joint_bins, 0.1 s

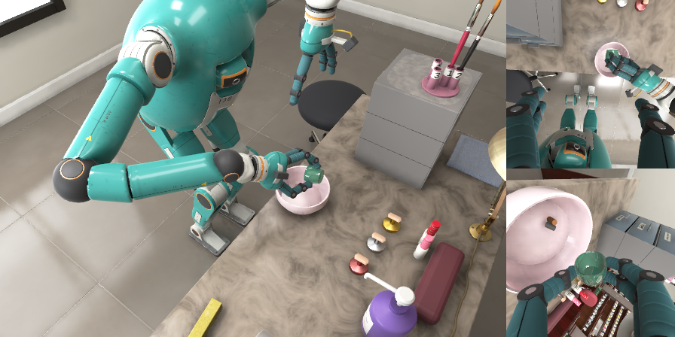R joints 43 81 -26 127 81 -25 -36, 498 -151 98, 49 73 -48, -16 62 77, 35, tips 0 -26 145, 12 28 147, -12 25 146. L joints 145 34 -78 83 -61 97 -8, 434 -71 301, 0 0 -100, 0 -100 0, 126, tips 0 75 145, 12 -74 147, -12 -74 147. Torso joints 376. Camera 753 -718 804, -40 53 -75, 80 59 -1

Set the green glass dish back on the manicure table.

132 126 130 127 128 116 164 42 128 128 128 128 128 128 128 128 128 128 128 128 128 128 128 128 255 128 128 128 128 128 128 128 128 128 128
